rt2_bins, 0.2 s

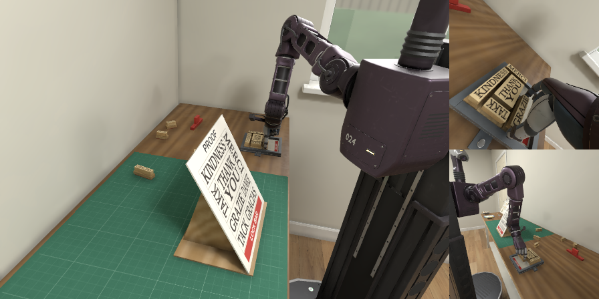R 79 -492 835, 1 1 -100, -51 -86 -1, 42, tips 13 1 105, 13 75 105, 5 37 56, -8 35 50, -18 34 45. Base. Camera 610 432 1363, -31 -82 -48, -94 32 7

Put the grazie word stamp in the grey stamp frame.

0 129 128 127 128 128 128 170 128 125 128 128 131 128 128 128 128 128 128 128 128 128 128 128 128 128
